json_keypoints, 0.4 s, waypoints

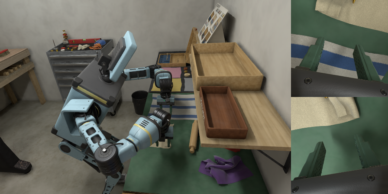R 493 -246 58, -1 14 -99, 100 -1 -1, 50. L 497 37 57, 0 -13 -99, -100 4 -1, 50. Base. Camera 566 -1022 833, -16 84 -52, 99 13 -8
{"right": {"points": [493.8, -263.1, 177.3, 458.2, -245.8, 58.7, 528.1, -246.7, 58.2]}, "left": {"points": [496.8, 52.3, 175.9, 462.3, 37.9, 56.7, 531.8, 35.5, 57.2]}, "base": [0.0, 0.0, 0.000]}

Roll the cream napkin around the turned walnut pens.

{"right": {"points": [462.0, -252.2, 172.3, 431.0, -235.0, 53.7, 491.8, -235.8, 53.3]}, "left": {"points": [467.7, 43.2, 170.9, 437.8, 28.8, 51.7, 498.3, 26.6, 52.2]}}
